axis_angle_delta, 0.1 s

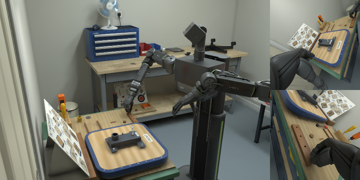R 298 -416 45, 0 0 -100, 97 26 0, 3, tips 13 31 105, 20 46 105, 5 46 106, -8 34 54, -17 33 49. L 431 251 330, 0 0 -100, -71 70 0, 81, tips 13 10 103, 18 -89 104, 3 -90 105, -11 -90 102, -24 -88 86. Base. Camera 1275 1001 890, -55 -75 -36, -81 59 -1

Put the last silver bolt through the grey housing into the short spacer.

right position: 0.0 0.1 0.0; gripper: 0.0; thumb: 0.0 0.6 -0.1; index: 0.0 -0.2 0.0; middle: 0.0 -0.4 -0.2; ring: 0.0 0.0 -0.1; little: 0.0 0.0 -0.2
left position: 0.0 0.0 0.0; rotation: -1.00 0.06 -0.01 0.1
base: 0.0 0.0 0.0
